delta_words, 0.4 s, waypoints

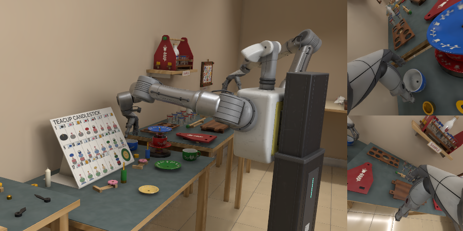R 365 239 2115, 0 100 0, -76 0 65, 104, tips 9 -10 133, 25 112 135, 7 113 135, -11 113 131. L -213 478 1909, -8 100 -3, -27 -5 -96, 100, tips 9 7 134, 26 -109 136, 7 -109 135, -11 -43 72. Base. Camera 570, 1 19 98, 100 -5 0

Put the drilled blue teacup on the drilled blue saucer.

R right 0 tipaway 0 L down 14 tipnear 1 cw 22 tipleft 5 open 1t500500500i500500500m500500500r500500500 B500500500
